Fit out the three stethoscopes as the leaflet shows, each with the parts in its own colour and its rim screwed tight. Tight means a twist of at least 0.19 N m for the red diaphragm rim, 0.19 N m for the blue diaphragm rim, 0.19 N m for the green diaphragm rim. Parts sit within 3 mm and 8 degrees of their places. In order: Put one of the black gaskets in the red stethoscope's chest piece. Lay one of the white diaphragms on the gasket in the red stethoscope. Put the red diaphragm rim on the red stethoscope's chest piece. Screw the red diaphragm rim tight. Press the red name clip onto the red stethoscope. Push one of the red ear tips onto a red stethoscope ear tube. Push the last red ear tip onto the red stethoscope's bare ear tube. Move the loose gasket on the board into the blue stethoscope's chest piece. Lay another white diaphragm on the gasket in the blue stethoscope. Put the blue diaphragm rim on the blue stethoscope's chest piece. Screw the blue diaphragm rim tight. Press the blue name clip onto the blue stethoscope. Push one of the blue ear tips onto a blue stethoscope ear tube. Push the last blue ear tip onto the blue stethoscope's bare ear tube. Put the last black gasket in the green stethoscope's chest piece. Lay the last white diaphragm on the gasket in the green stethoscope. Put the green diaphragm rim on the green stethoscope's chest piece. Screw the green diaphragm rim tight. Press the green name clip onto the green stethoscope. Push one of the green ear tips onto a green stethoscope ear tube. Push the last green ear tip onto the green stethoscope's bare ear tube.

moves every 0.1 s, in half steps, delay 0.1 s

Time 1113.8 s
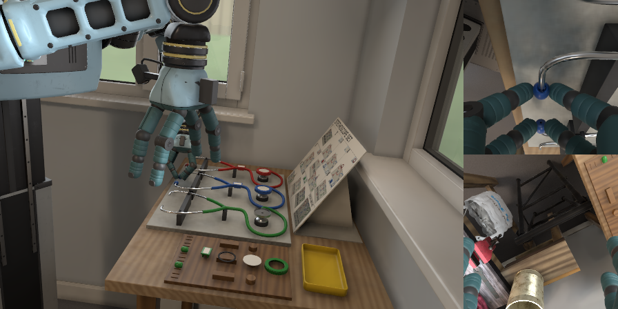C518 R489548376500600501556499583112t519434631i519566631m481566631r481434631e416513358 L470621543496588453600499490011t518514631i519487630m481489630r481511629e443500572

Lr500499500
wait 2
L497498500
L497494500
hold
L497492500
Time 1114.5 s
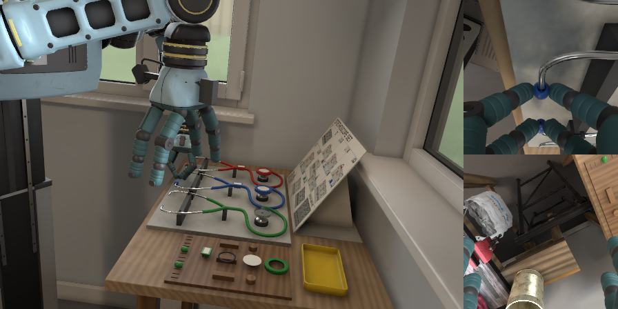C518 R489548376500600501556499583112t519434631i519566631m481566631r481434631e416513358 L470621543496588453600499490011t518513631i519487631m481491630r481510629e443500572

hold
hold
hold
hold
Lt500491497i500513495m500509496r500490496
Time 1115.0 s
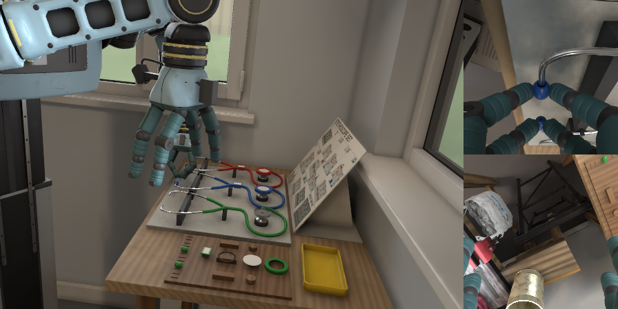C518 R489548376500600501556499583112t519434631i519566631m481566631r481434631e416513358 L470620543496588453600499490011t518514631i519487631m481491630r481510629e442499572

Lt500483492i500526486m500521488r500478488
Lt500475486i500536475m500531478r500469478
hold
Lt500476486i500536475r500472480
hold
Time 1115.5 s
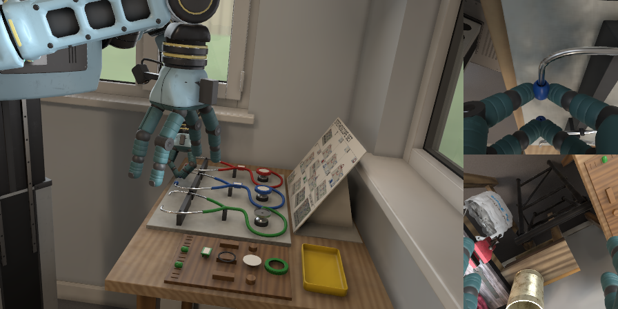C518 R489548376500600501556499583112t519434631i519566631m481566631r481434631e416513358 L470620543496588453600499490007t518512630i519489630m481495628r481505627e442499572

hold
hold
L498498504
L497498507
L499496508
L498498511
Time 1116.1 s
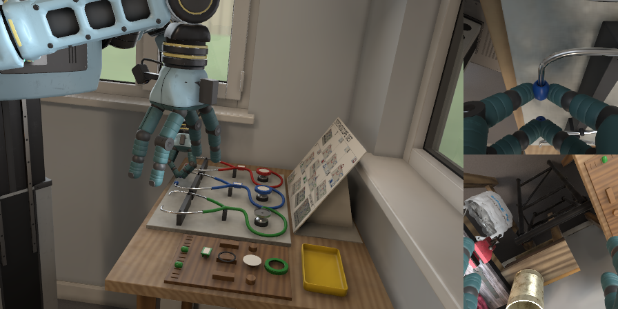C518 R489548376500600501556499583112t519434631i519566631m481566631r481434631e416513358 L470620543496588453600499490007t518511630i519488630m481495628r481505627e442499572

L498498514
L499498516
L498498518
L498498518
hold
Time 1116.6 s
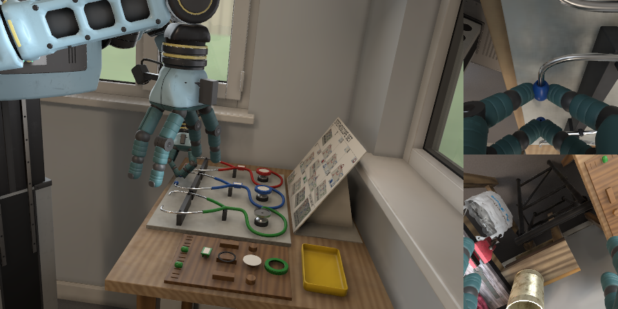C518 R488548376500600501556499583112t519434631i519566631m481566631r481434631e416513358 L470620545496588452600499490007t518511630i519488630m481495628r481505627e442500572

hold
hold
hold
L498500514
L499502516
